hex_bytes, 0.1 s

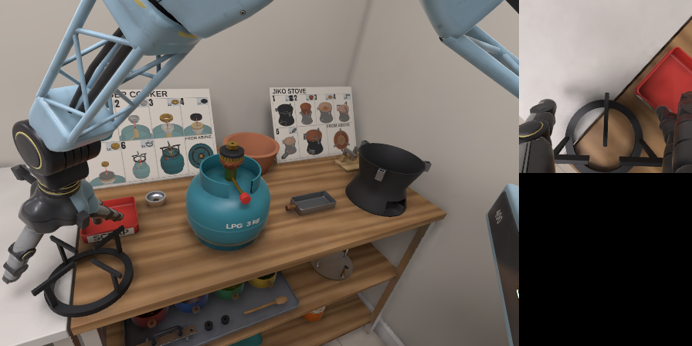R -365 469 419, -32 94 15, 42 0 91, 152, tips 0 -88 178, 30 114 166, 0 89 179, -30 119 162. Camera 552, 6 52 85, 99 -11 0

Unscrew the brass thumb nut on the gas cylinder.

8168077C98008008000008008277FF8008008008007CE7F8800800800
